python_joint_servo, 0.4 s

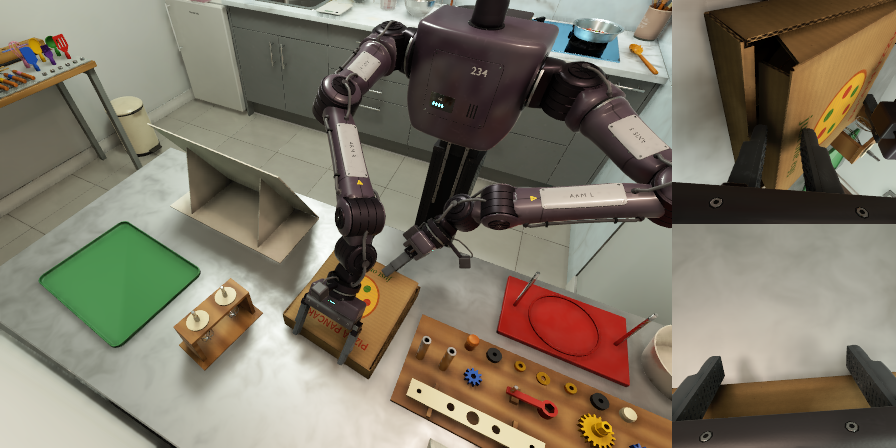R joints 88 -2 -113 47 -48 -16 -39, 730 2 52, 60 0 -80, 0 -100 0, 103. L joints 78 52 -105 121 -21 -35 32, 501 43 75, 60 -45 -66, 74 1 67, 28. Torso joints 750. Base. Camera 974 202 750, -57 -38 -73, -56 83 0
right.servo_j([1.535, -0.034, -1.976, 0.820, -0.845, -0.273, -0.675])
right.gripper.move(0.103)
left.servo_j([1.369, 0.909, -1.828, 2.118, -0.364, -0.609, 0.565])
left.gripper.move(0.028)
torso.move(0.750)
base.move(0.000, 0.000, 0.000)

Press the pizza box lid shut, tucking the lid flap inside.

right.servo_j([1.531, -0.040, -1.978, 0.806, -0.842, -0.267, -0.682])
left.servo_j([1.429, 0.869, -1.821, 2.071, -0.522, -0.496, 0.734])
left.gripper.move(0.036)
torso.move(0.752)
